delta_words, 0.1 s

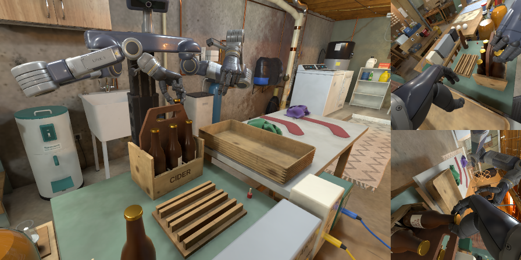R -68 171 736, 36 87 -33, 72 -4 69, 20, tips 16 29 124, 24 64 126, 6 63 125, -10 42 56, -22 42 51. L 110 131 786, -17 98 1, 5 -1 100, 45, tips 15 -17 124, 24 -76 125, 7 -77 125, -10 -40 66, -21 -39 59. Base. Camera 463, 1 36 93, 100 -3 0

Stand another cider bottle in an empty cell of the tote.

R down 6 away 1 tipaway 1 close 15t502524491i498486496m499489495r500500500l500500500 L right 0 open 1t500500500i500499500m500500500r500499500l500500500 B500500500
